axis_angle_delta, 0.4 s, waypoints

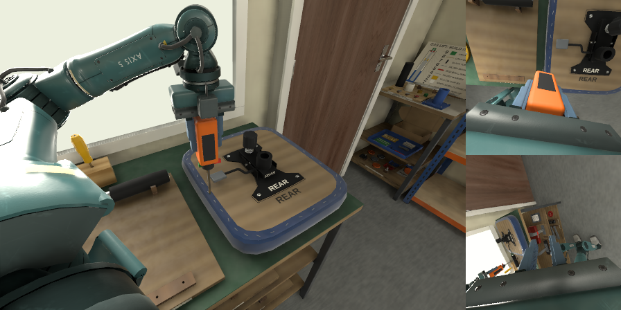R 405 -418 291, 34 54 -77, -33 -70 -63, 24. L 362 332 294, -3 -1 -100, 86 -52 -1, 42. Base. Head 38 38. Camera 98 54 557, 62 49 -62, 62 -79 0

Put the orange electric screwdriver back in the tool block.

right position: -0.1 -0.1 0.0; rotation: -0.13 -0.87 -0.48 0.1
left position: 0.0 0.0 0.1; rotation: 0.03 -0.17 -0.98 0.5; gripper: 3.2
base: -7.5 2.3 4.9
head: -0.2 0.0
